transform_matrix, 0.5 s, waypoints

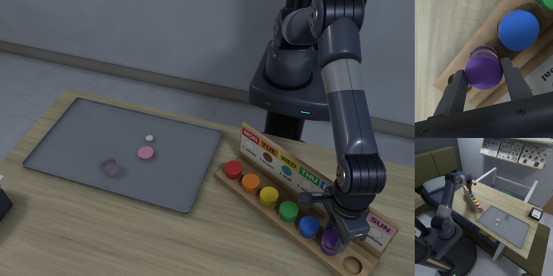R 624 222 77, 0 1 -100, -84 -54 -1, 45. Base. Camera 1119 117 871, -63 -24 -74, -34 94 -1
matrix: 0.536 -0.844 0.005 0.624 -0.844 -0.536 0.006 0.222 -0.003 -0.007 -1.000 0.077; gripper: 0.045
base: 0.000 0.000 0.000

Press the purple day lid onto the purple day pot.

matrix: 0.536 -0.844 0.005 0.623 -0.844 -0.536 0.006 0.223 -0.002 -0.007 -1.000 0.066; gripper: 0.037
